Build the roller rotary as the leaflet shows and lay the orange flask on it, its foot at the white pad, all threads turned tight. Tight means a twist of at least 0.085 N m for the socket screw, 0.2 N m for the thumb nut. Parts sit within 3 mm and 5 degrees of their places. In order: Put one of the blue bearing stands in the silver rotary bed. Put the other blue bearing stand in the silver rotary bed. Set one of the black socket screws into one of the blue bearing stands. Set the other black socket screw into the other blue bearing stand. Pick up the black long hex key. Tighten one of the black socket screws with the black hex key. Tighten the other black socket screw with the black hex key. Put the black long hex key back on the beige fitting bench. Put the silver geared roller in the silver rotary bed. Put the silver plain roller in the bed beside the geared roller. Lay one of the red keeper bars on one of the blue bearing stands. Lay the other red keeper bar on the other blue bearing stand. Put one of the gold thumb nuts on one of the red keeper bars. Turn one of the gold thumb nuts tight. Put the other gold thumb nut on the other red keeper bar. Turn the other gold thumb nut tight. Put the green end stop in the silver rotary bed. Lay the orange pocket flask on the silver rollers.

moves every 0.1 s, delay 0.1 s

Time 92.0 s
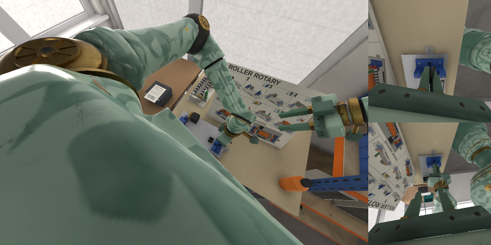C562 R580595301437574523465500406041e606566217 L547648302499600500420500440005e508550344 E550562

L502499499499556498500e507491497
L502498499499552498500e499499501
L502494499500530499500
L502490499500503499500
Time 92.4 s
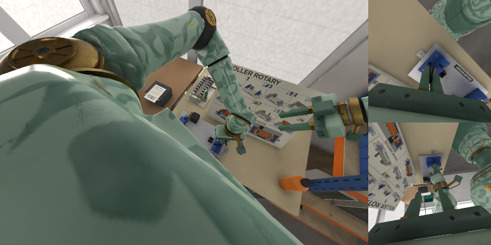C562 R580595301437574523465499406041e606566217 L547647302499600501401499515005e511545342 E550562

L502493499500474499500
L499498500500453500500
L499500501500445501500
L499500501500444501500
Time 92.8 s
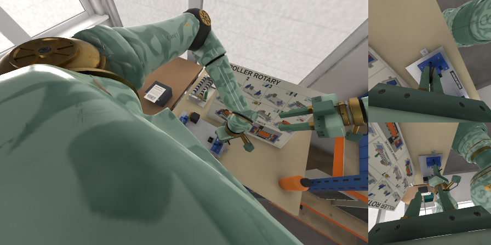C562 R580595301437574523465500406041e606566217 L547646302500600500405500467005e508547344 E550562

L499500500500444501500
L499500500500445500500
L499500500501445500500
L499500500501444501500
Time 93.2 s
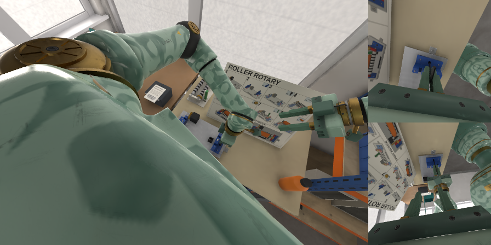C562 R580595301437574523465500406041e606566217 L547646302499600500472499404005e501557346 E550562

L499500500500444501500
L500500500500444501500
L499500500501444501500
L499500500501444501500e491514498
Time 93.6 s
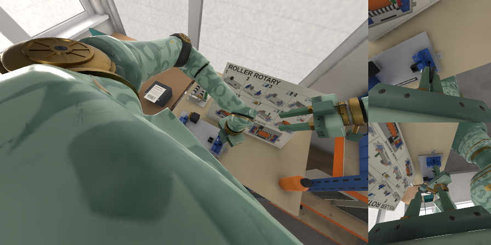C562 R580595301437574523465500406041e606566217 L547646302499600499545500411005e497563346 E550562

L500500499500445501500
L500500499500445501500
L499500500501444501500
L499500500501444501500
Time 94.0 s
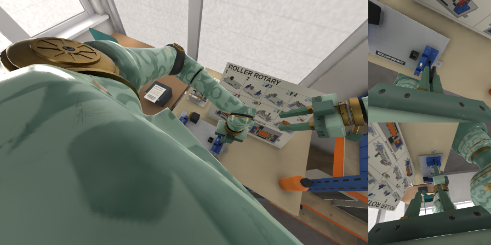C562 R580595301437574523465500406041e606566217 L547646302500600499599500486005e491572344 E550562

L500500500501444501500e494510496
L500500500501444501500e497505498
L500500500500445501500
L500501500500449500500
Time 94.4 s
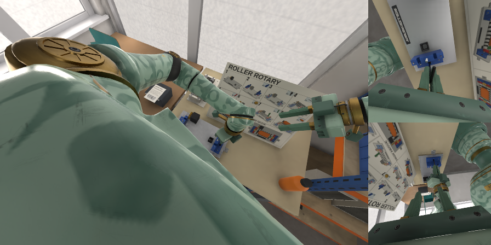C562 R580595301437574523465500406041e606566217 L548646302500600499576501565005e488576342 E550562

L499503500501468500500
L499504500501489500500
L500504499
L500504499
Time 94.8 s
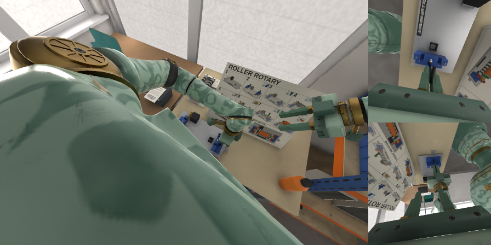C562 R580595301437574523465500406041e606566217 L548647302501600499554500584005e487579340 E550562

hold
hold
L500500500500500500500
hold
L500500500500504500500
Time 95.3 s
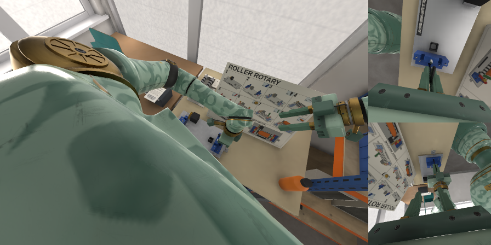C562 R580595301437574523465500406041e606566217 L548648301500600499554501584005e486580340 E550562

L500500500500524499500
L500500500500545499500
L500500499500555499500
L500500499500556499500e513480508
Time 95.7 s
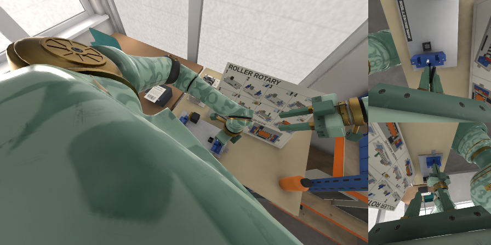C562 R580595301437574523465500406041e606566217 L548648302500600499586500551005e488577342 E550562

L500500499500556499500
L500499499500556499500
L500499499499557499500
L500499499499557499500
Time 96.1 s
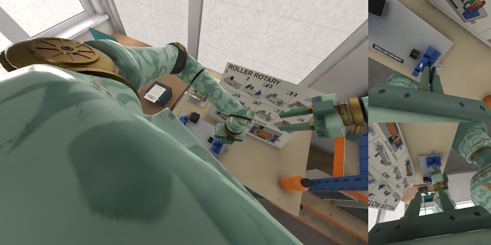C562 R580595301437574523465500406041e606566217 L547648302500600499595500468005e494569344 E550562

L500499499500556499500
L500499499500556499500
L500499499500556499500
L500499499500556499500e515480499
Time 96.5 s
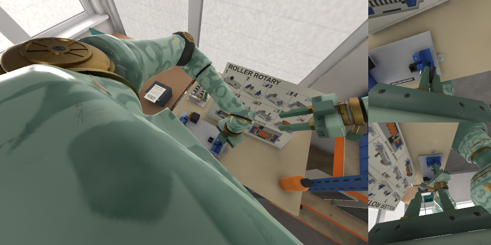C562 R580595301437574523465500406041e606566217 L547648302499600499537500407005e499561345 E550562

L501499499500557499500
L501499499499557499500
L501499499499557499500
L501499499500556499500
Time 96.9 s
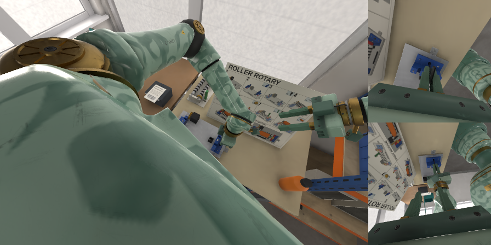C562 R580595301437574523465500406041e606566217 L547648302499600500453499412005e505553345 E550562

L502499498500556498500
L502499499499557498500
L502499499499557499500e507491497
L502498499500552498500e500499500
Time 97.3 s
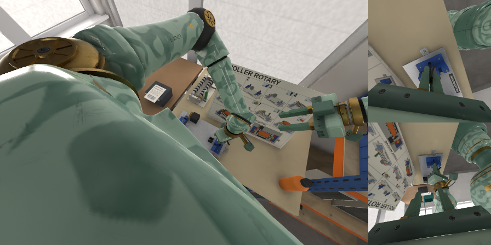C562 R580595301437574523465500406041e606566217 L547648302499600500402499478005e510547343 E550562

L502494499500529498500
L502490499499502499500
L502492500500474500500
L500498501500454501500
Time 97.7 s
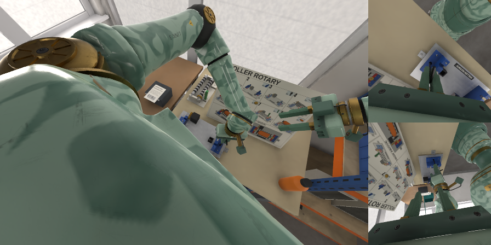C562 R580595301437574523465500406041e606566217 L548646302500600500400500498005e509546344 E550562

L499500501500445500500
L498500500500444500500
L498500500500444501500
L499500500500444501500
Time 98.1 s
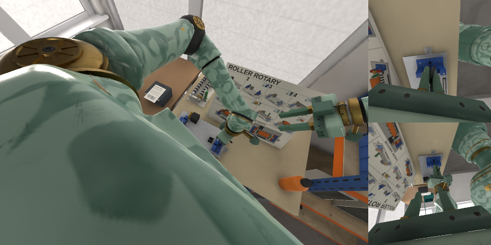C562 R580595301437574523465500406041e606566217 L547646302499600499435499424005e504553346 E550562

L500500500501444501500
L500500500501445501500
L499500500500445501500
L499500500500444501500
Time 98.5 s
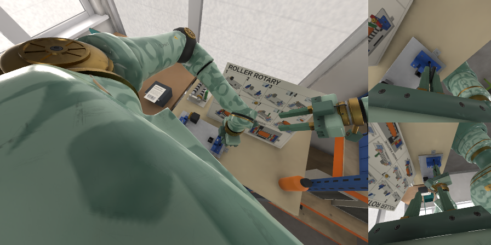C562 R580595301437574523465500406041e606566217 L547646302499600499515499401005e498561346 E550562

L499500500501444501500
L499500499501444501500
L499500499501444501500
L500501500501445501500
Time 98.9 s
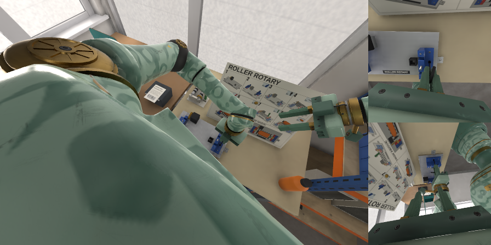C562 R580595301437574523465500406041e606566217 L547646301499600499578500438005e494567345 E550562

L500501500500445500500e491515496
L499500500500444500500
L500499500501444501500e494509497
L500500500501445501500e498505497
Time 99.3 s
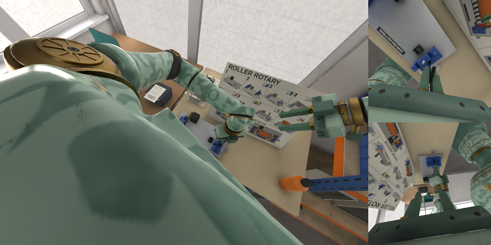C562 R580595301437574523465500406041e606566217 L547646301500600499598500518005e489574343 E550562

L500500500500445501500
L500500500500448501500
L499502500500468501500
L499504500500489500500
